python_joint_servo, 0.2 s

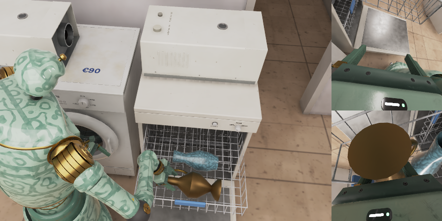R joints 34 38 -60 97 150 101 -107, 483 -304 69, 40 -43 -81, 74 68 0, 70. L joints -10 20 -37 99 -145 26 -45, 284 22 23, 40 -68 -61, -78 -61 17, 110. Torso joints 214. Camera 17 -806 1420, 41 49 -77, 78 -63 1
right.servo_j([0.601, 0.663, -1.044, 1.690, 2.626, 1.761, -1.866])
right.gripper.move(0.070)
left.servo_j([-0.174, 0.352, -0.645, 1.729, -2.530, 0.451, -0.782])
left.gripper.move(0.110)
torso.move(0.214)

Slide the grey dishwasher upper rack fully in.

right.servo_j([0.619, 0.689, -1.073, 1.807, 2.579, 1.901, -1.907])
